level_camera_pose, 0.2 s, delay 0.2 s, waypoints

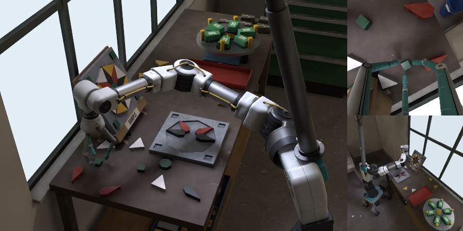R -293 1144 1224, 0 100 0, -100 0 -10, 46, tips 0 -30 199, 26 15 199, -26 15 199. Base. Camera 1974, -1 61 79, 100 1 0
R427786556500600500400500490046t500500500i500500500m500500500 B500500500

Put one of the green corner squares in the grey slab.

R427789556500600500401500489046m500499500
